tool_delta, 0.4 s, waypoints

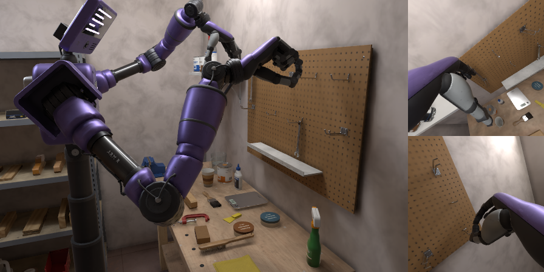R 360 44 1107, 93 36 -11, 37 -81 46, 0, tips 29 71 192, 35 94 194, 11 80 104, -17 76 93, -41 75 85. L 104 4 1725, 0 100 0, -95 0 -32, 168, tips 26 18 216, 37 -182 218, 7 -183 219, -22 -184 213, -49 -181 180. Camera 811, -1 24 97, 100 3 0

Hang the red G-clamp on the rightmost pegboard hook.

R534467449505510488524t500477504i496523504m500496525r500495517l502494514 L500501500500500500500
